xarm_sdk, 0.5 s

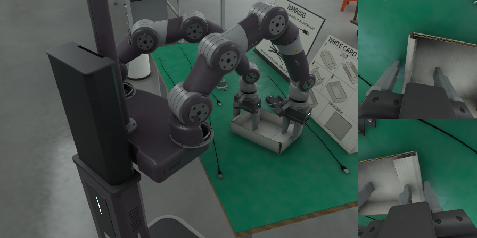R 434 -304 55, -1 8 -100, 4 -100 -8, 31. L 427 -113 16, 0 3 -100, 3 -100 -3, 79. Base. Camera -518 -801 838, 54 62 -56, 72 -69 -7
right.set_servo_cartesian([433.9, -303.6, 55.1, -175.5, 0.3, 2.3])
right.set_gripper_position(282)
left.set_servo_cartesian([427.3, -112.7, 16.0, -178.0, -0.2, 1.5])
left.set_gripper_position(710)
base.move(0.0, 0.0, 0.0)

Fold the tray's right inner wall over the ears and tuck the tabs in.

right.set_servo_cartesian([435.2, -307.2, 29.5, -184.1, 0.7, 2.3])
right.set_gripper_position(441)
left.set_servo_cartesian([426.0, -111.6, 5.4, -176.3, 0.0, 1.6])
left.set_gripper_position(726)
base.move(0.0, -0.1, 0.0)
